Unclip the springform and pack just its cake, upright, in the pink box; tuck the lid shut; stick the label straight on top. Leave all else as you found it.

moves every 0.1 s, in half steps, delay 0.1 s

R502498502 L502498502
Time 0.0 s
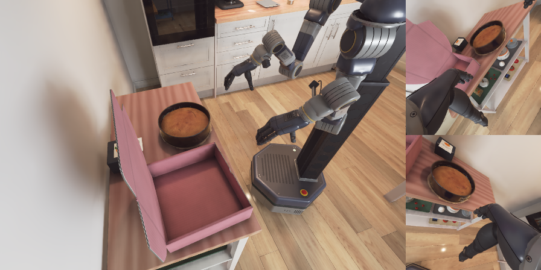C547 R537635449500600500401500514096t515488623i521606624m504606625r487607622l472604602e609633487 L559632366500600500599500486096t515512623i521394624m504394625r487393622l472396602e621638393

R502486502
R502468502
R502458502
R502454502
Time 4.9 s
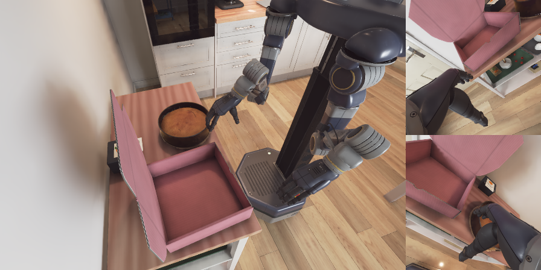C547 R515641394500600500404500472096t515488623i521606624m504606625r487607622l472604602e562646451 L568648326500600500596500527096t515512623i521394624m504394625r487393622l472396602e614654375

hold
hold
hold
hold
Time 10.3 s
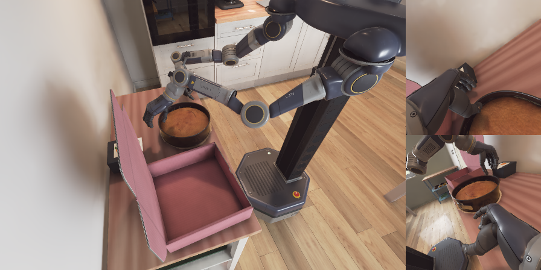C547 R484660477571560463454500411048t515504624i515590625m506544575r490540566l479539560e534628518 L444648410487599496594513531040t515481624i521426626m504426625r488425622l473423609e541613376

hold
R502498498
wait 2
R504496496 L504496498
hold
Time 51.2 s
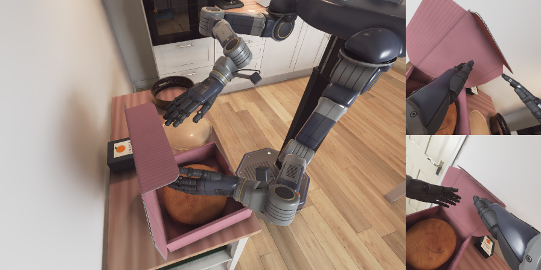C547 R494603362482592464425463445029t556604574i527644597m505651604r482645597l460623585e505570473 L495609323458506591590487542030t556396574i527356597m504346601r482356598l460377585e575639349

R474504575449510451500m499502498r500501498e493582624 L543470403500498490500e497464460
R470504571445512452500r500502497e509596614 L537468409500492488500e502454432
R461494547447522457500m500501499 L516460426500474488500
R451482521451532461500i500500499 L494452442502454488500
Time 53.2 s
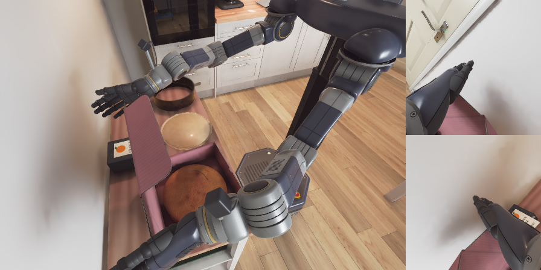C547 R432588357467516407412530536030t556604574i527643597m504653602r482645597l460623585e510598459 L462588281413516546540470587030t556396574i527356597m505346602r482356598l460377585e560613334

R502498502
R504498500500500500500 L500498504
R508496494 L500498512
R514496488 L499496522
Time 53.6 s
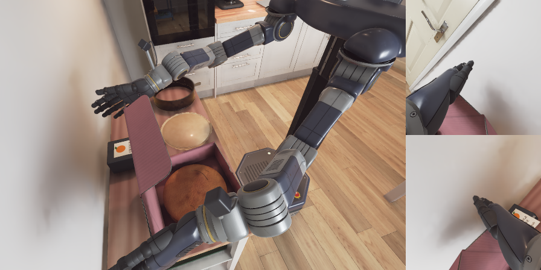C547 R433588357467516407412530536030t556604574i527643597m504653602r482645597l460623585e510598458 L462588281413516546540470587030t556396574i527356597m505346602r482356598l460377585e560614335

R514498486 L497498526
R512498488 L497498524
R516498492 L503498522
R520500499 L511498520
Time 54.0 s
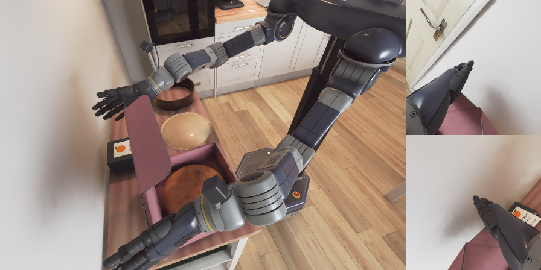C547 R435588353467516407412530536030t556604574i527643597m504653602r482645597l460623585e511597456 L461588286413516546540470587030t556396574i527356597m505346602r482356598l460377585e559616337

R526500503e498504510 L517500522
R532500505l500500501 L523500523
R536500505 L523500525
R536502501 L521500525
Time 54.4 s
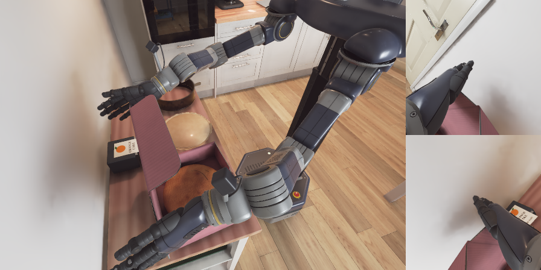C547 R440589355467517407412529537030t556604574i527643597m504653602r482645597l460625583e510600459 L467589288413517546540471587030t556396574i527356597m505346602r482356598l460376583e562620338

R534500495l500499501 L517502528
R530498489l500498502 L511500530r500499499
R528498483 L503498530l499502503
R529498477l500497504 L497498532l499502503
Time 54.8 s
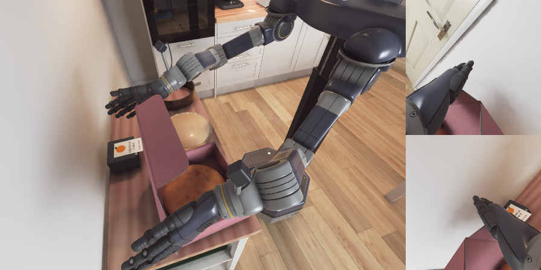C547 R444590356467518407412529537030t556604574i527643597m504653602r482645597l460625582e510602461 L470589291413518545540471587030t556396574i527356597m505346602r482355597l460375583e563624340

R529498475l499497504 L497500534
R525500479l499497503 L497502532r500501501l500504505
Rl499498501 L495502522l499504505
L494504516l499504505
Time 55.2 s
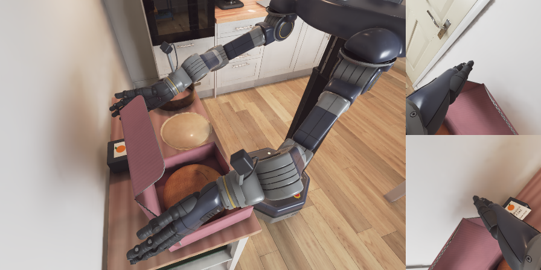C547 R449589352467517407412529536030t556604574i527643597m504653602r482645597l461622586e511602458 L471589295413518545540471587030t556396574i527356597m505346602r482355597l460376583e563625341

Rl499499500 Ll499504505
Rl499498501 L494502512
Ll499504505
Ll499506506
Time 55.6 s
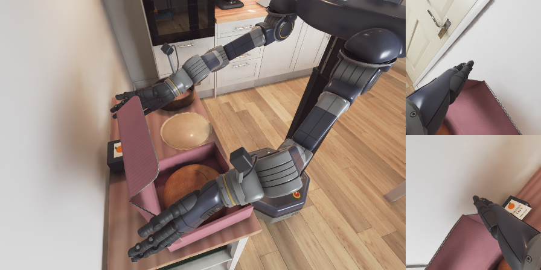C547 R448590352467517407412530536030t556604574i527643597m504653602r482645597l460621586e511602458 L471589295413518545539471587030t556396574i527356597m505346602r482355597l461377586e563625342

R504498500l499500500 Ll498503502
Rl500500501 Ll498501500
Rl500500501 Ll498498497
Ll499498496
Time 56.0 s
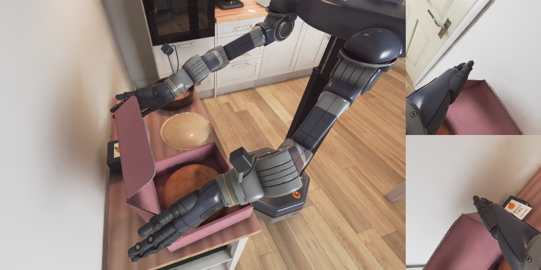C547 R448590352467516407412530536030t556604574i527643597m504653602r482645597l460622585e511602458 L471589295413518545539471587030t556396574i527356597m505346602r482355597l460381590e563625342

Ll499498496
R506498500l500498502 L496500510504502502500l500498496
R514496498498488490500 L500498516510514496500l500498496
R524494493497474480500 L505496526516526490500l500498496
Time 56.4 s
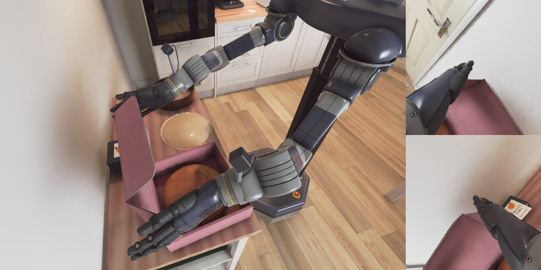C547 R449590351471517406411532533030t556604574i527643597m504653602r482645597l460622586e511602459 L471589297415518549542468585030t556396574i527356597m505346602r482355597l460379588e563624341

R528492491497466474500l500499502 L511492532520534485500l499499496
R532490489497464474500e490480510 L513490536522538483500l499498495
R534490489493474480500 L515490536520528487500l499499495
R536492487492488486500l500500501 L515494534516512496500
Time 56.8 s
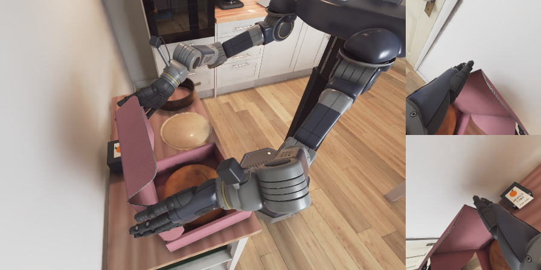C547 R457588349498517402414550511030t556604574i527643597m504653602r482645597l460622586e509599461 L474588304432517571556450566030t556396574i527356597m505346602r482355597l460376581e561616335

R536496487490498492500 L515496534512500502500
R534496487488502494500l500499501 L513498536510496504500l500501502
R534502497490502498500l500497504 L519502531508498506500
R538510505492500504500l501496505 L527508527504500508500l500503505
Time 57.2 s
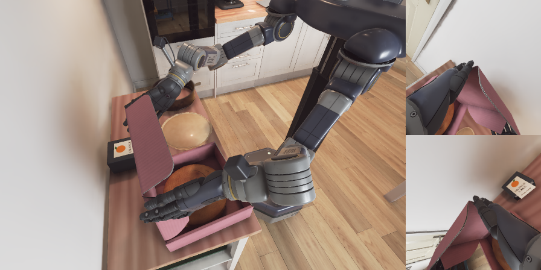C547 R463588347497513401415552509030t556604574i527643597m504653602r483647594l460624584e511603461 L478588309430512570556448565030t556396574i527356597m505346602r484352594l460373578e562621338

R544516513492500508500r499497504l500498502 L537516527500502510500l500504506
R554522516490500510500r499496504l500496504e513546528 L547524529498502512500r498503504
R563530520490498510500r499496505l499497503 L555530530500502514500r497504505l499504506
R567536524490498510500l499498502 L561536532500502514500r497504505l499504506
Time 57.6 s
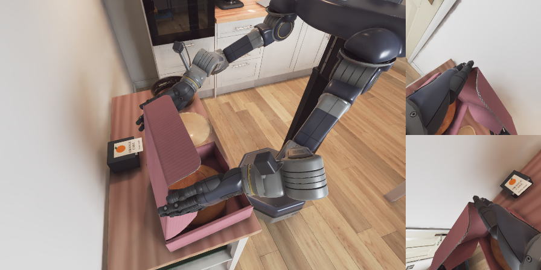C547 R475593352495508400411544508030t556604574i527643597m504653602r483647595l461623585e513613467 L490593314429508570560456567030t556396574i527356597m505346602r484352594l460374581e568632344

R571542524492498508500r498496505 L563542534500504510500r497505506l499504506
R571548522e535562527 L563548534502504506500r497506507
R565556520494496500500e537558527 L557556532l499504505
R559562518r497495505l500497503e543558527 L551562531l500505506
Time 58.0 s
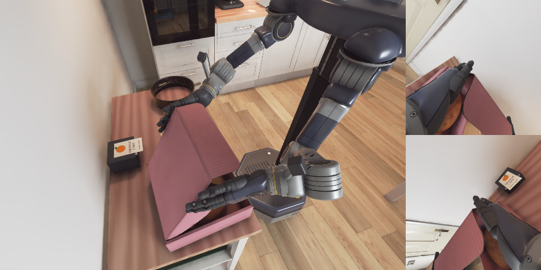C547 R487603357495506400409541507030t556604574i527643597m504653602r483647595l460624584e521626473 L502603318428506569562459567030t556396574i527356597m505346602r483353595l459376583e578643354

R550566515e547554525 L543566529r497506506l500505506
R544566511r497494506e547548521 L535566525r497506506
R536560509e543540519 L527560519r497506507l501504504
R528552505498498498500r497494507l500497503 L518552515r497506507
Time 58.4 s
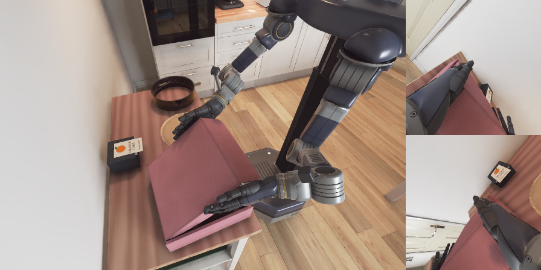C547 R495618360495506400409541507030t556604574i527643597m505654602r483646596l460622585e531637478 L511618322428506570562459567030t556396574i527356597m505346601r482355597l459379587e588650363

R522538501508492504500m499500500 L512538516490510498500m499501501
R516526500522484511500 L508524514474516493500r498505505l501501501
R514520500532480515500r498494506l501499502e454460509 L504518512464520489500m498501502l501501501
R514520500538478517500e446448506 L506518512460522487500l501500500
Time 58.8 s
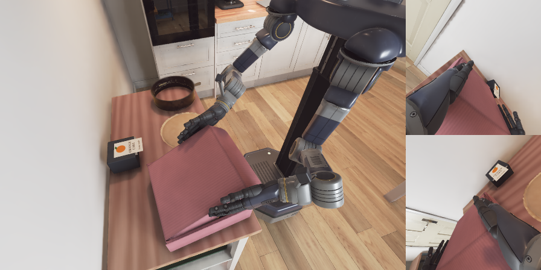C547 R498624361502522402405532505030t556604574i527643597m505654601r482645598l460621587e528634481 L513624323435522573566468568030t556396574i527356597m505346601r480356598l460380588e589650363

R514520502543476521500l501501499e446442502 L508520510454524485500r501505505l501500500
R512520508547476525500m499499501l500502498e446436498 L510520506450524483500m499501501r501504504l500497497
R510522510551474527500r500497503e448432493 L512520504448526483500r502502502
R508520510551474527500r501500500e456430485 L512520502446526484500m499502501
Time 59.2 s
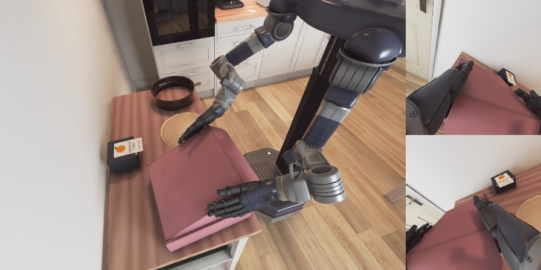C547 R500630362511556418401514496030t556604574i527643597m504655600r480640602l460623586e516621480 L515630324452556568575486564030t556396574i527356597m504346601r481360602l460378586e588648358

R508518510549476525500m499498502r502504496e463434479 L512520502448524485500r501497497l500499499
R508518510545478523500m499497502e473444475 L512518504452522487500m500502502r501496496
R504512508528486515500m499497502r501504496e486466482 L508512502470514491500m499500499
Rm499498502e494484494 L504504502490506494500m499500499
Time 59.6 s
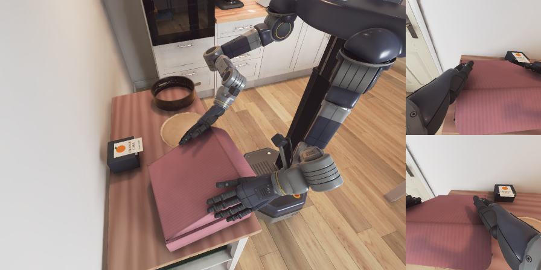C547 R502635364511580441401501483030t556604574i527643597m504653601r482644598l460623585e510609475 L518635323467580550584500555029t556396574i527356597m505348604r482356598l460377585e588648356

Rm499497503 Lm499500498r500499499
Rm499498503 Lm499500498
R502498504500500500500m500497503 L500500504m499499497
R518484517510490504500 L494498500490510494500m498498496
R539468535522476511500m500497504 L484494496474522487500m498497495
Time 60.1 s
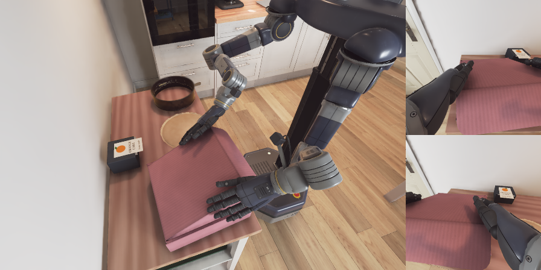C547 R503634366511583445402500480029t556604574i527643597m504651603r482645597l460623585e509607476 L518635322472583548586499552029t556396574i527356597m504348604r482355597l460377585e587647355

R553458547533466519500m500500501 L476488493465530481500m499496493
R563454552537460521500m500502499e480428501 L472490491463532481500m501497495
R565458546535456523500m500503497e484428496 L450508493470532487500m501498498
R567470534533454523500e490440488 L424528498482530493500m501498498
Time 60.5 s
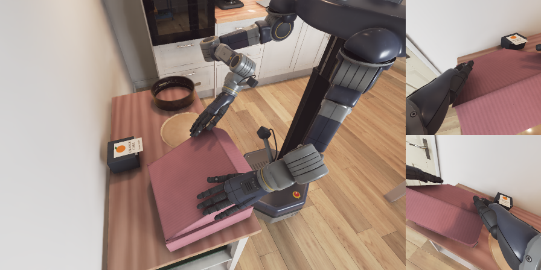C547 R514626376510594468411494456029t556604574i527643597m504652603r482645597l460623585e505593477 L512635320491595531594499533030t556396574i527356597m504347603r482355597l460377585e580640347

R567482522531454523500e495448476 L404540501490528496500
R566490514529454523500e499454468 L394548501494528498500m500498497
R564502496520464517500e507470452 L394552503496526498500
R561514476512478512500e512488438 L398550505496524500500
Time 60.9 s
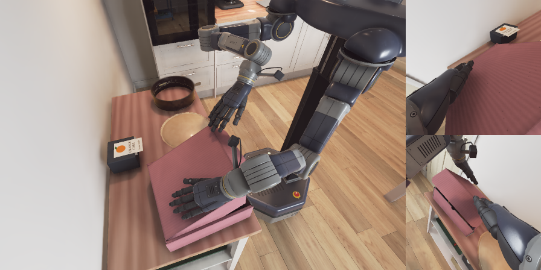C547 R530624380499600493434494425030t556604574i527643597m504654602r482645597l460623585e505583469 L488646319503597525600495508030t556396574i527356597m504346602r482355597l460377585e570632343

R557524460506490506500e516498432 L422544508496518502500
R555528450 L456540513498508504500m500498498
R551528451 L478532517498502506500
R545526457 L490526516m500498497
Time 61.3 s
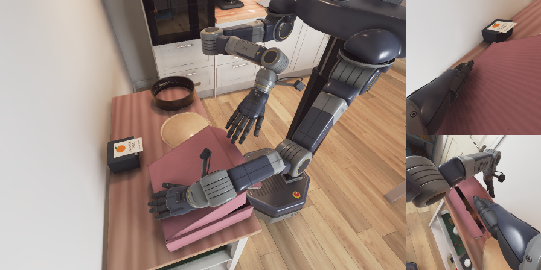C547 R540629371496600496438495422030t556604574i527643597m504654602r482645597l460623585e510584453 L477655321504597523600496499030t556396574i527356597m504346602r482355597l460377585e564628343

R521528471 L498518512
R494530486 L500510508498500502500i500499499m500501501
R478532493e498512508 L500508506498500504500
R474534495 L502508504
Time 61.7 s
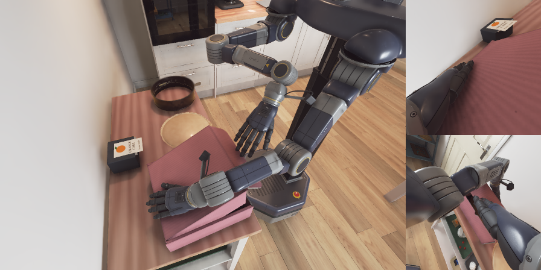C547 R542637364496600496438495422030t556604574i527643597m504654601r482645597l460623585e512588449 L475658323500598522600500500031t556396574i527354594m504346601r482355597l460377585e566630345

R474532493 L504508502498500504500i501502502m500501501
R476532491r500499501 L502510502496500506500
R480530493 L502514502494500510500
R486530496 L502518502492502516500i500503503
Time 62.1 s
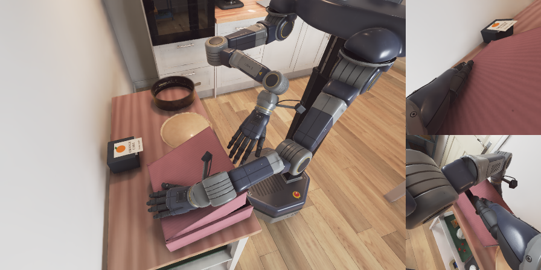C547 R537643362496600495438494422030t556604574i527643597m504654601r484645598l460623585e511591451 L475659322494598519600506500030t556395573i527355595m504347602r482355597l460377585e568633347

R496530502r498500500 L500522502491502522500t500501502i500504503
R504528504e502510500 L498526502489500526500t500501502i500504503
R510526506r497502498 L500528500489500524500i500503503
R512520508r496503497 L502530500489500520500t501502502
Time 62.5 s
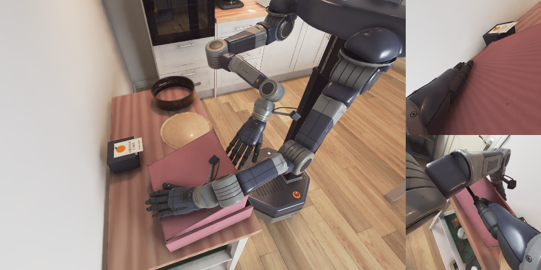C547 R538650363496600496438494422030t556604574i527643597m504653602r484642600l460623585e512595451 L473662322477597513597523499028t555396574i527358597m504347602r482355597l460377585e574639351

R508510506 L502526500492500514500t500501502
Rr496503496 Lt501502502i500502502
R500496500r496505494
L506518502
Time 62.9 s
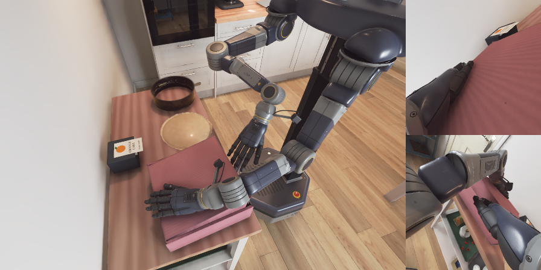C547 R540652364497600496438495422030t556604574i527643597m504653602r483642601l460623585e512596451 L472663321469595509595531498028t554396575i527359599m504347602r482355597l460377585e576641353

R498494500r496504495
R496476504r496503496 Lt501501501i499500501
R492452508r496504495 L506518504498502500500
R484450508502502500500r497505493 Lt500501501
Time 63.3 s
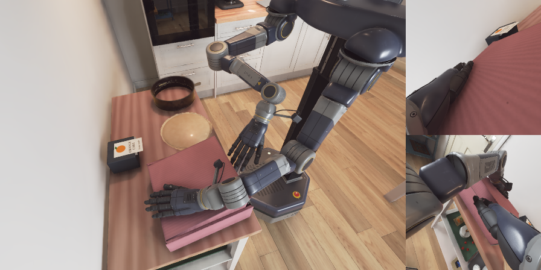C547 R539649364497600496438495422030t556604574i527643597m504654602r482642601l460623585e512594452 L472663321469595510595531498029t555396574i527359599m504347602r482355597l460377585e576641353

R472458509504502498500e488472514 L504516504i500499500
R460478507504502496500r496506492e489482520 L504516502498502502500i500498499
R452496503504504498500r494508490e491494520 Lt500500501
R456520505r492510489e494506516 L504516502t502501501i500499499
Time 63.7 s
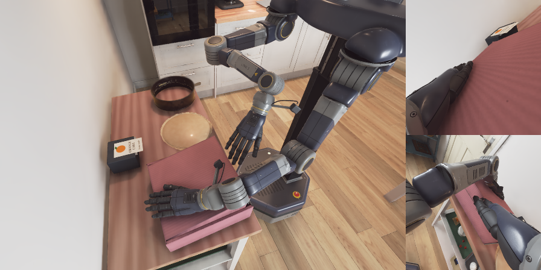C547 R535644366500600499440499420028t556604574i527643597m509651605r488639603l460623585e510591455 L472663321468594510595532498029t553396575i526356597m504347602r482355597l460377585e576641353

R464540505500506500500m495504496r492511488 Lt501501501i501500499
R472546503m495504495r491511488 L504500500500500498500t504502501
R478540501m494503496r490510488 L508480496502500492500
R486530500m493502497r490509488 L512464492504502486500t502500499
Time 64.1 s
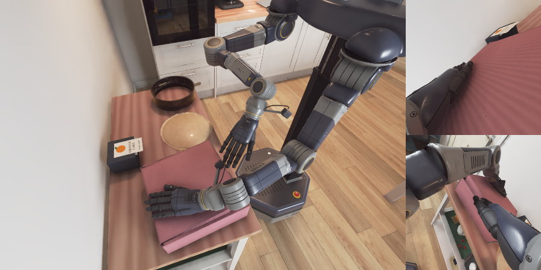C547 R532652367499600499440499420030t556604574i527643597m507653602r487643599l460623585e510596458 L473662321469595510595531498031t555397575i526356597m504346601r482354597l460377584e575641352

R490522500502506498500m495502498r489508488 L518454487504504486500
R492502504m500500501r489506490 L529456479500512488500t499499499i500497496
R490478508m503498502r489505491e494482504 L545466471494522486500i500497496
R486460514m503498502r491502496 L557472464490526486500
